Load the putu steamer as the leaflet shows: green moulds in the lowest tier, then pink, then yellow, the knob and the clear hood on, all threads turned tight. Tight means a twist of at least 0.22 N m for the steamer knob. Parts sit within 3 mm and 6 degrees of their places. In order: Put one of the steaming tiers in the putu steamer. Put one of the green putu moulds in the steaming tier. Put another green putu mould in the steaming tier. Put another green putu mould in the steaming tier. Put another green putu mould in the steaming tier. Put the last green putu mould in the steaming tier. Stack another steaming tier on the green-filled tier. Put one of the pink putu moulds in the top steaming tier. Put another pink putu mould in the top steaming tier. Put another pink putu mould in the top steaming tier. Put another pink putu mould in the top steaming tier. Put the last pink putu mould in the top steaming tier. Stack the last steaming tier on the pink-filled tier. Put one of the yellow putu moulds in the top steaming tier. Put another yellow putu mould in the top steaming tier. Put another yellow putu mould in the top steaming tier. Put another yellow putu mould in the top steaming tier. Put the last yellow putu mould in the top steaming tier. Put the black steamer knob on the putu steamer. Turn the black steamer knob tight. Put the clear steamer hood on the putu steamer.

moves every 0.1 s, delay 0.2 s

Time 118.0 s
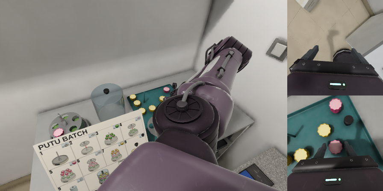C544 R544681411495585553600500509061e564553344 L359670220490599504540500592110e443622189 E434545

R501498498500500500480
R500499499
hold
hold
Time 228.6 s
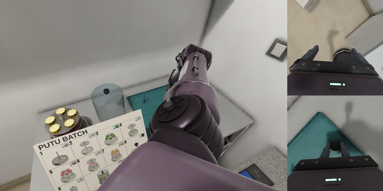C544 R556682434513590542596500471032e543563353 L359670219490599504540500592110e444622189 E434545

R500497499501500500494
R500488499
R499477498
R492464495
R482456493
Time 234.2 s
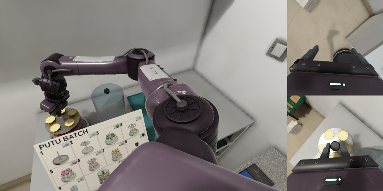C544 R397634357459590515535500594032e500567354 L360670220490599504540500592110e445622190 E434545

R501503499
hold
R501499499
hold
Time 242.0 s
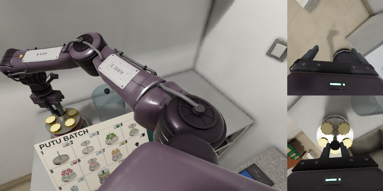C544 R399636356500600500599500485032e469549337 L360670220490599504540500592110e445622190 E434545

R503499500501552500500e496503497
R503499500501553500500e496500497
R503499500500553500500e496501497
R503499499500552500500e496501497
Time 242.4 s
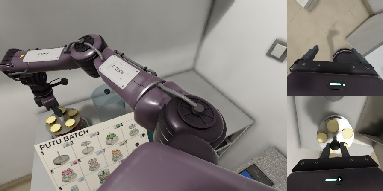C544 R398636356500600500558500418032e469549337 L360670220491599504540500592110e446622190 E434545

R504499499500552500500
R504499499500552500500e496503497
R504499499500552500500e495500495
R503499499500553500500e494504494
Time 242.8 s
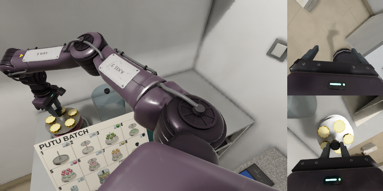C544 R399636356500600500480500402032e469548337 L360670220491599504540500592110e446622190 E434545

R503499499500553500500
R503499498500552500500
R503499498500548500500
R503499498500530500500
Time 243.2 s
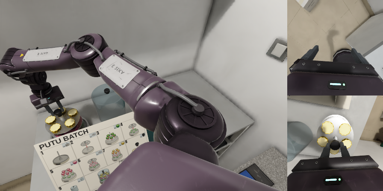C544 R398636357500600500415500447032e469549337 L360670220491599504540500592110e446622190 E434545

hold
hold
R503499498500500500500
hold
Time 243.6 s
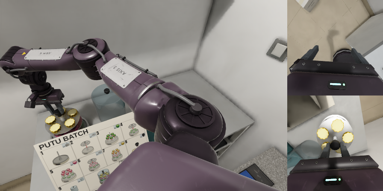C544 R399636356500600500400500491032e469552337 L360670220490599504540500592110e446622190 E434545

R503499498500500500510
hold
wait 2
R501499499500496500500
R501499499500477500500
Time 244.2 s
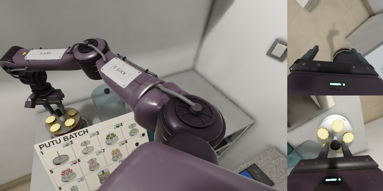C544 R399636356500600500400500491042e469552338 L360670220490599504540500592110e445622190 E434545

R501499498500457500500
R502499498500448500500e495493495
R503499498500447500500
R503499499501447500500
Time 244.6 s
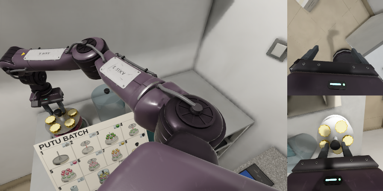C544 R399636356500600500409500458042e469551337 L360670220490599504540500592110e445622190 E434545

R502500499500447500500e494492493
R501499499500447500500
R501498499500447500500
R502499498500448500500
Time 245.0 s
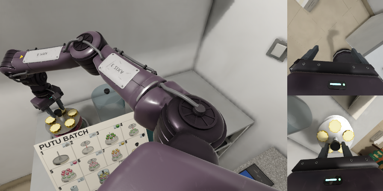C544 R399636356500600500470500405042e469547337 L360670220490599504540500592110e445622190 E434545

R502499498500447500500e496499496
R502499499501447500500
R502499500501447500500e496504497
R502499499500447500500
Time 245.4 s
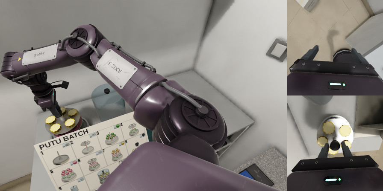C544 R399636356500600500540500408042e469543336 L360670220490599504540500592110e445622190 E434545

R502500499500448500500e496501496
R502499498500447500500e495505496
R502499499500447500500
R502499499500447500500e496502496
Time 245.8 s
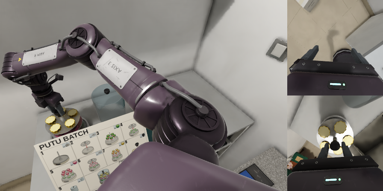C544 R399636356500600500597500477042e469543336 L360670220490599504540500592110e445622190 E434545

R502499499501447500500e495506496
R502499499500447500500
R502499499500447500500e495503496
R502499499500447500500
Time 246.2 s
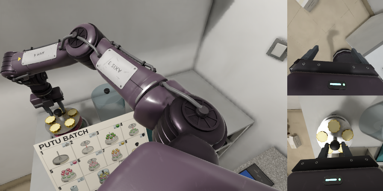C544 R399636356500600500583500556042e469543336 L360670220490599504540500592110e445622190 E434545

R502500499500447500500e496506497
R501499498500447500500
R503499499500447500500e496502496
R502498499501447500500e496504497
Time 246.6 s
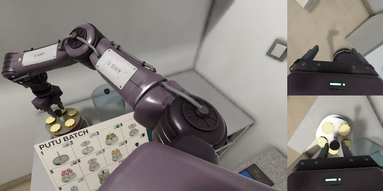C544 R398636356500600500515500599042e469543336 L360670220490599504540500592110e445622190 E434545

R502499499500447500500
R502499499500447500500e495504496
R501499499500451500500
R502500499500470500500
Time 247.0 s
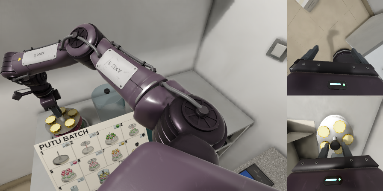C544 R399636356500600500438500579042e469542336 L360670220490599504540500592110e445622190 E434545

hold
R503499499500499500500
hold
R502499499500500500485
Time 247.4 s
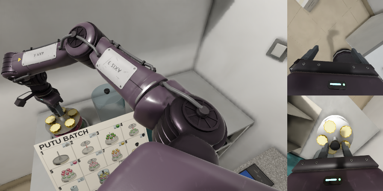C544 R399636356500600500409500541042e469542336 L360670220490599504540500592110e445622190 E434545

hold
hold
hold
hold
hold
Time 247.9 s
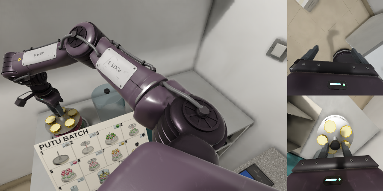C544 R399636356500600500409500541035e469542336 L360670220490599504540500592110e445622190 E434545

R502500499500504500500
R502500499500523500494
R502500499500542500500
R502500499500550500500
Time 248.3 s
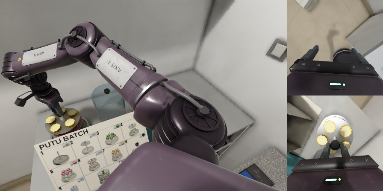C544 R399636356500600500410500544032e469542336 L360670220490599504540500592110e445622190 E434545

R502500499500552500500
R502500499500552500500
R502500499500552500500
R502500499500552500500e495505496
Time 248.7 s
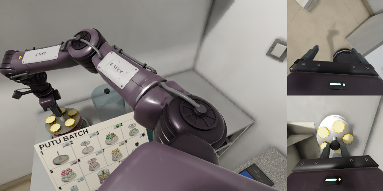C544 R399636356500600500461500592032e469546337 L360670220490599504540500592110e445622190 E434545

R502500499500552500500
R502500499500552500500e495503496
R502500499500552501500e497501496
R502500499500551500500e496500497
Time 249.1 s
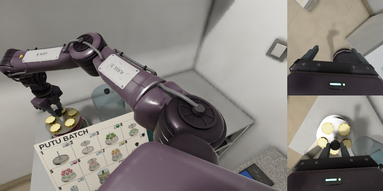C544 R398636356500600500540500592032e469549337 L360670220490599504540500592110e445622190 E434545

R502500499500551500500
R502500499500552501500e497504496
R502500500500552501500e497500497
R503500500500552500500e496501497
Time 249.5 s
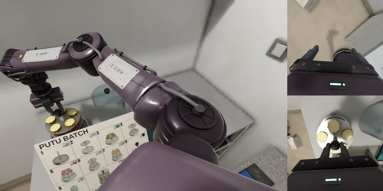C544 R398636356500600500593500536032e469548337 L360670220490599504540500592110e445622190 E434545

R503500500500552500500
R503500500500552500500e496504497
R503500499500552500500e496500497
R503500499501552500500e496502497
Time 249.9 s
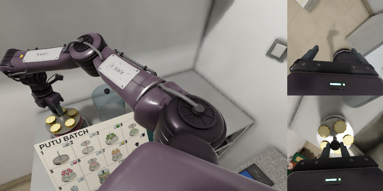C544 R399636356500600500590500457032e469549337 L360670220490599504540500592110e445622190 E434545

R503500499500552500500e496503497
R503500499500552500500e496500497
R503500499500552500500
R503500499500552500500e495503495
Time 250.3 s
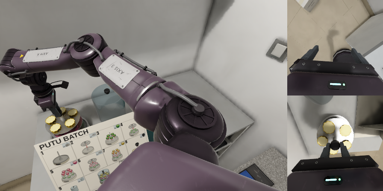C544 R399636356500600500541500409032e469549337 L360670220490599504540500592110e445622190 E434545

R503500499500552500500
R503500499500552500500e496503497
R503500499500552500500
R503500499500551500500
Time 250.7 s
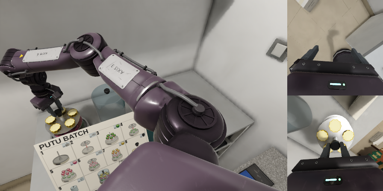C544 R398636356500600500454500411032e469549337 L360670220490599504540500592110e445622190 E434545

R503500499500548500500
R503500499500530500500
R503500499500510500500
hold
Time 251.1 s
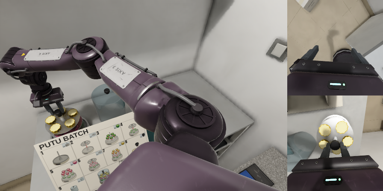C544 R398636356500600500408500461032e469551337 L360670220490599504540500592110e445622190 E434545

hold
R503500499500500500510
hold
hold
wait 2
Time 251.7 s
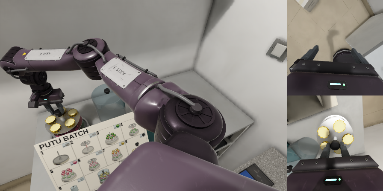C544 R399636357500600500402500479032e469552338 L360670220490599504540500592110e445622190 E434545

hold
R501498498501487500500
R501498498501465500500e495493495
R502499498500451500500
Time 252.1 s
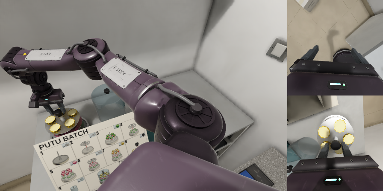C544 R399636357500600500402500479042e469552337 L360670220490599504540500592110e445622190 E434545

R502499498500448500500
R502499498500447500500
R502499499500447500500
R502499499500447500500e494491493
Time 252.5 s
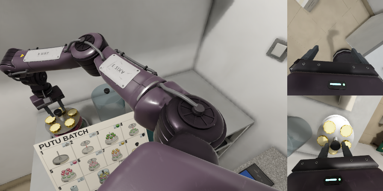C544 R399636357500600500428500430042e469548337 L360669220490599504540500592110e445622190 E434545

R501499499500447500500
R502499498501447500500
R502499498501447500500e495500495
R502499499500447499500
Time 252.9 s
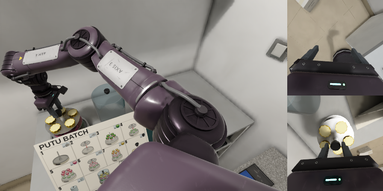C544 R399636356500600500513500401042e469544336 L360670220490599504540500592110e445622190 E434545

R502500499500448499500e494505495
R501499499500447500500
R502499500500447500500e497504498
R502498499500447500500
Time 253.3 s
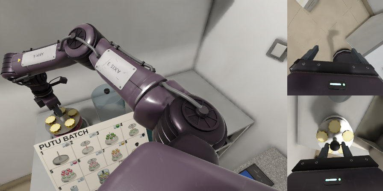C544 R399636356500600500581500442042e468543336 L360670220490599504540500592110e445622190 E434545

R503499499500447500500e497502497
R502499499500447500500e496506497
R502499499500448500500
R501499499500447500500e496504497
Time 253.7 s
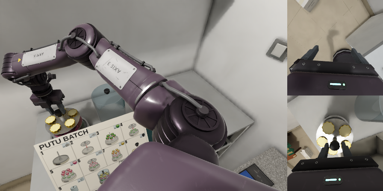C544 R399636356500600500598500520042e468542336 L360670220490599504540500592110e445622190 E434545

R501499498500447500500
R502500499500447500500e496504497
R502499499500447500500e497504498
R503500499500447500500e496505497
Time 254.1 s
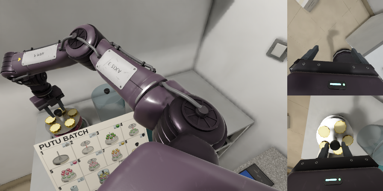C544 R399636356500600500552500585042e468543335 L360670220490599504540500592110e445622190 E434545

R502499499500447500500
R502499499500447500500e496504497
R501498499500447500500
R502500499500447500500e496502496
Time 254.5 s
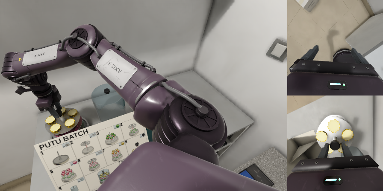C544 R399636356500600500473500596042e468543336 L360670220490599504540500592110e445622190 E434545

R501499498500447500500
R502499499500460500500
R502498499501481500500
hold
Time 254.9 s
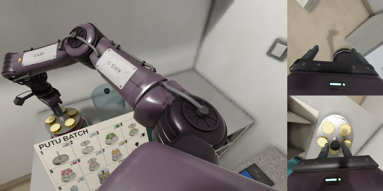C544 R399636356500600500411500545042e468542335 L360670220490599504540500592110e445622190 E434545

R502499499500500500500
hold
R502500499500500500485
hold
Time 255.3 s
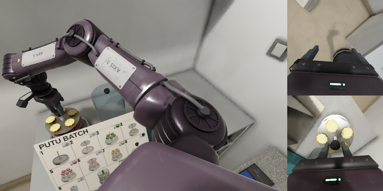C544 R399636356500600501405500530042e468540335 L360670220490599504540500592110e445622190 E434545

hold
hold
hold
hold
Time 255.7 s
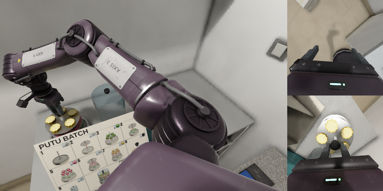C544 R399636356500600500404500530033e469540335 L360670220490599504540500592110e445622190 E434545

R502499498500513500494
R502499498500534500500
R502499498500548500500
R502499499500552500500
R502499499500553501500
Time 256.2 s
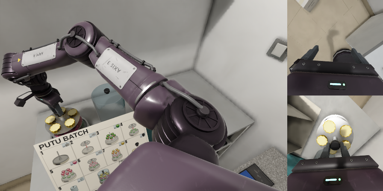C544 R399636356500600501415500552032e469542335 L360670220490599504540500592110e445622190 E434545

R502499499500553501500
R502499499500553500500
R502499499500553501500e497507498
R502499499500553501500e497501497
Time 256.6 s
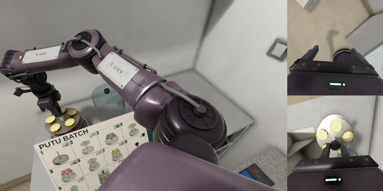C544 R399636356500600500480500598032e469547337 L360670220490599504540500592110e445622190 E434545

R502499499500552500500
R502499499500552500500e495503496
R502499499500553500500
R502499500500553500500e495503497
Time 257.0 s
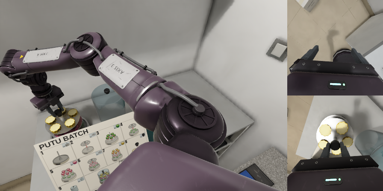C544 R399636356500600500557500582032e469548337 L360670220490599504540500592110e445622190 E434545

R502499500500553500500e495500497
R502499500500553500500e495500496
R502499500500552500500
R503499500500552500500e496503497
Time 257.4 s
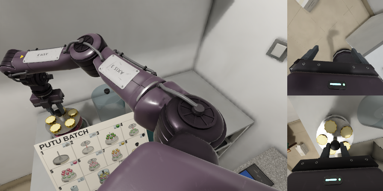C544 R399637356500600500599500514032e469549337 L360670220490599504540500592110e445622190 E434545

R503499500500553500500e496500497
R503499500501553500500e496501497
R503499500501553500500e495502495
R503499500500553500500e495501495
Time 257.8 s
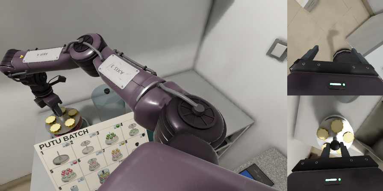C544 R399636356500600500584500446032e469549337 L360670220490599504540500592110e445622190 E434545

R503499499500553500500
R503499499501552500500e496502497
R503499499501552500500e495499495
R503499499500553500500
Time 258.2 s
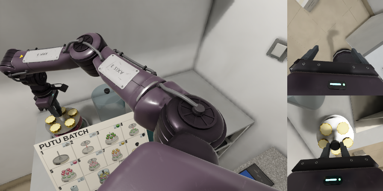C544 R398636356500600500508500400032e469549337 L360670220490599504540500592110e445622190 E434545

R503499499500553500500e495505496
R503499499500553500500
R503499499500553500500
R503499499500540500500
